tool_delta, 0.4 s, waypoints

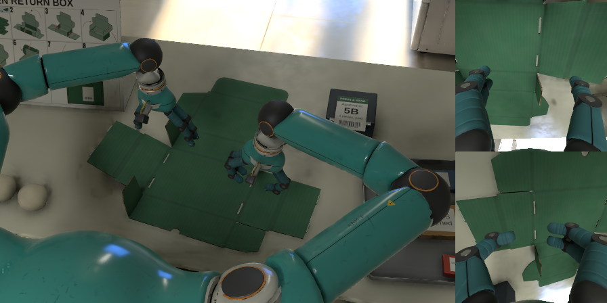R 1 970 761, -20 97 12, -90 -23 36, 46, tips 0 -32 129, 12 31 131, -12 31 131. L -206 951 916, 3 100 3, -92 2 38, 126, tips 0 74 146, 12 -73 146, -12 -73 146. Base. Camera 1061, -4 75 66, 100 6 0

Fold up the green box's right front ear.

R567477506499503501501t500500500i500499500m500499500 L614506496498504500499t500501500i500500500m500500500 B500500500
